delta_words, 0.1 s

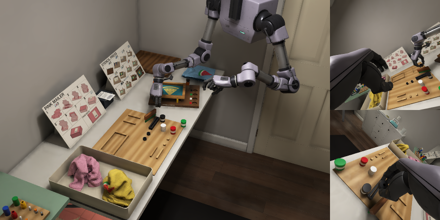R -26 1306 1868, 0 100 -1, -15 -1 -99, 22, tips 14 28 124, 22 66 125, 5 64 125, -12 43 56, -28 40 51. L 253 1038 1618, -52 84 12, 82 54 -20, 40, tips 15 -19 124, 23 -74 126, 5 -74 125, -11 -40 66, -27 -38 59. Base. Camera 1450, 1 59 81, 100 -1 0

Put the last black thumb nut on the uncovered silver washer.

R away 6 ccw 1 close 15t502512497i500493498m500493498r500500500l500500500 L right 0 close 1t500499500i500501500m500500500r500500500l500500500 B500500500
